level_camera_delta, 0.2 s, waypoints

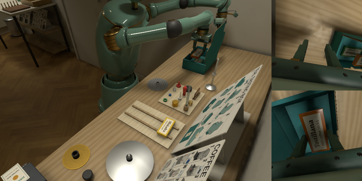R 382 565 1068, -1 100 -1, -78 -1 62, 52. L 567 533 1226, 4 98 -20, -61 -14 -78, 44. Base. Camera 666, -4 63 77, 100 6 0

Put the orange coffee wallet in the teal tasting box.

R507503505500500498494 L500500500 B500500500
